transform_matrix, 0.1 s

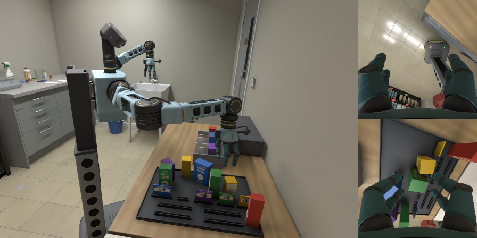R 404 -579 1021, -3 -12 -99, -28 -95 13, 55, tips 19 -36 131, 19 36 131, -19 35 131, -19 -35 131. L 381 359 1221, 0 0 -100, 0 -100 0, 112, tips 19 66 131, 19 -66 131, -19 -66 131, -19 66 131. Base. Camera -73 -1109 1431, 41 85 -34, 90 -42 4
right matrix: 0.960 -0.280 -0.026 0.404 -0.281 -0.952 -0.123 -0.579 0.010 0.125 -0.992 1.021; gripper: 0.055; thumb: 0.019 -0.036 0.131; index: 0.019 0.036 0.131; middle: -0.019 0.035 0.131; ring: -0.019 -0.035 0.131
left matrix: 1.000 0.000 -0.001 0.381 0.000 -1.000 0.001 0.359 -0.001 -0.001 -1.000 1.221; gripper: 0.112; thumb: 0.019 0.066 0.131; index: 0.019 -0.066 0.131; middle: -0.019 -0.066 0.131; ring: -0.019 0.066 0.131
base: 0.000 0.000 0.000

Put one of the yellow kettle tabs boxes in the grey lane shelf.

right matrix: 0.918 -0.392 -0.056 0.407 -0.396 -0.909 -0.127 -0.620 -0.001 0.139 -0.990 0.988; gripper: 0.056; middle: -0.019 0.036 0.131; ring: -0.019 -0.036 0.131
left matrix: 1.000 0.001 -0.001 0.381 0.001 -1.000 0.000 0.359 -0.001 0.000 -1.000 1.221
